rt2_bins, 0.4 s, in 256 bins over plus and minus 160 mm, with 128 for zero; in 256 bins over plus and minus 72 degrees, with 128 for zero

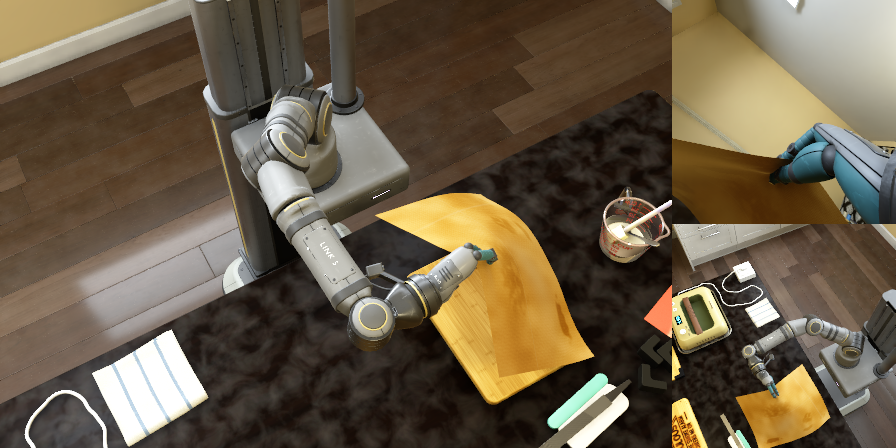R 531 76 235, -11 79 -60, 9 61 79, 0, tips 10 32 106, 18 39 104, 3 41 106. Camera 939 -372 1217, -49 24 -84, 48 87 -3

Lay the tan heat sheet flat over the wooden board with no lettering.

0 123 94 70 128 128 128 255 128 128 128 128 128 128 128 128 128
